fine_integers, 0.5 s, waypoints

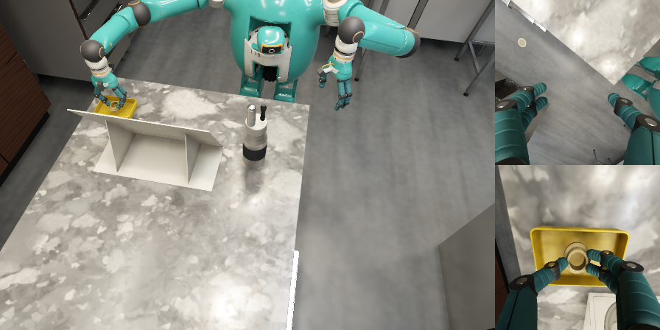R 513 -520 961, 2 0 -100, -17 98 0, 26, tips 0 -23 145, 12 22 146, -12 19 145. L 437 270 1131, 1 -1 -100, -78 -62 0, 92, tips 0 55 145, 12 -54 147, -12 -54 147. Base. Camera 1305 176 1912, -55 -11 -82, -23 97 2
51346,-51985,96141,-2726,31087,32,2581,0,-2254,14465,1151,2155,14625,-1151,1919,14477,43743,26966,113110,28272,-13683,193,9180,0,5511,14550,1151,-5390,14665,-1152,-5369,14660,0,0,0

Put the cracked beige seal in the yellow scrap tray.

51402,-51916,94467,-2732,31074,40,1101,0,-1787,14368,1152,1810,14564,-1151,1569,14391,43745,26972,113119,28275,-13683,193,9194,0,5528,14583,1152,-5442,14618,-1152,-5423,14652,0,8,-1
